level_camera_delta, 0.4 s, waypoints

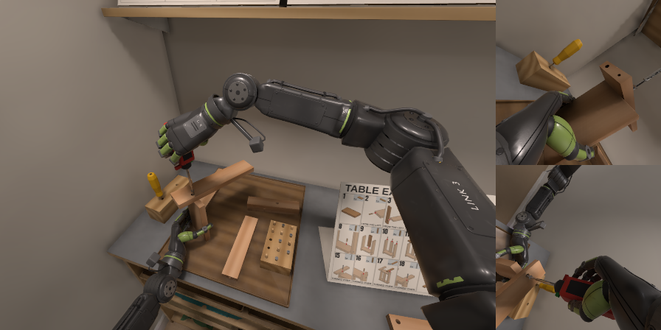R -163 284 418, -44 72 53, -73 6 -69, 35, tips 12 20 124, 26 70 125, 3 71 125, -14 71 121, -30 70 109. L -157 554 427, 75 -9 66, 66 1 -75, 82, tips 14 0 124, 21 -104 124, 3 -89 126, -13 -94 122, -28 -102 104. Base. Head -13 38. Camera 636, 0 61 79, 100 0 0

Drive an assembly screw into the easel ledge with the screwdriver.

R500510501499502499486t516560463i494472490m501486496r501492498l503495500 L499500501499498499484t502444491i501522504m500512499r501509501l499506504 B500500500
